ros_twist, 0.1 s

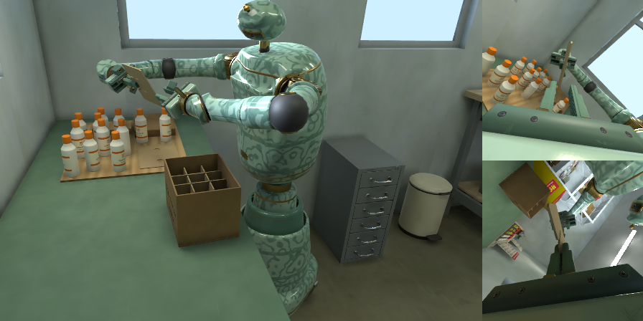R 518 -122 306, -34 94 -1, -82 -29 50, 2. L 462 23 303, 35 -94 -1, -81 -30 51, 25. Base. Camera 719 1154 617, -39 -82 -43, -91 41 4

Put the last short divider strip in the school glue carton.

right_twist: {linear: {x: -0.004, y: 0.018, z: 0.002}, angular: {x: 0.00, y: 0.00, z: 0.00}}
right_gripper: {position: 0.000}
left_twist: {linear: {x: 0.012, y: -0.033, z: -0.010}, angular: {x: 0.00, y: 0.00, z: 0.00}}
left_gripper: {position: 0.025}
cmd_vel: {linear: {x: 0.000, y: 0.000}, angular: {z: 0.00}}
